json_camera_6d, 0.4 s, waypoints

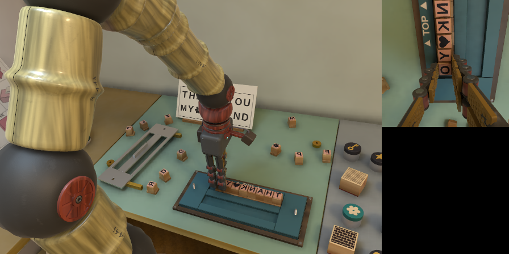R 78 137 878, 10 79 61, -41 59 -70, 21. Base. Camera 675, -11 -81 -57
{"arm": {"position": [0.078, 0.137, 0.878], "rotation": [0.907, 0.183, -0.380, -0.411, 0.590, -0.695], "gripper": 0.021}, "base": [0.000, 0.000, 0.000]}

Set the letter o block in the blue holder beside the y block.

{"arm": {"position": [0.079, 0.142, 0.881], "rotation": [0.907, 0.183, -0.381, -0.411, 0.589, -0.696], "gripper": 0.019}, "base": [0.000, 0.000, 0.000]}
